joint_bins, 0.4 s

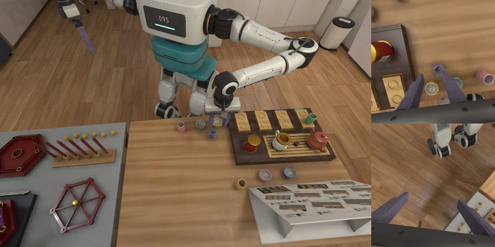R joints 132 73 -99 120 -63 110 -99, 325 -326 300, 0 0 -100, 51 86 0, 128. L joints 86 82 -90 123 -93 87 72, 351 365 97, 0 1 -100, 51 -86 -1, 48. Torso joints 312. Base. Camera 793 468 783, -47 -29 -83, -48 88 -3

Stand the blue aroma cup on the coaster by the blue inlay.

128 128 128 128 128 128 128 255 120 115 124 124 120 120 137 95 128 128 128 128
